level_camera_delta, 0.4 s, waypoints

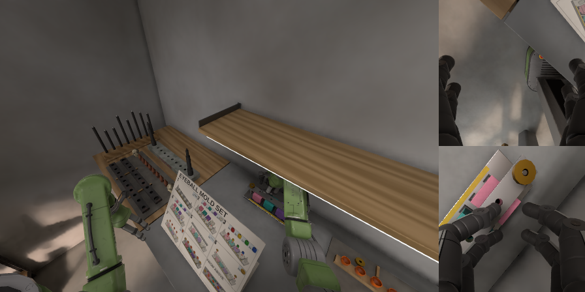R 239 641 515, -21 94 28, 1 -29 96, 23, tips 19 -19 147, 18 20 147, -18 19 147, -18 -20 147. L -353 606 276, 0 100 0, 100 0 -7, 126, tips 18 74 147, 18 -74 147, -18 -74 147, -18 74 147. Base. Camera 742, 0 59 80, 100 0 0

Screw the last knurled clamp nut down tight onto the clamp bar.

R632509420495462482500i500500500m500499500r500500500 L500499499500500500500 B500500500
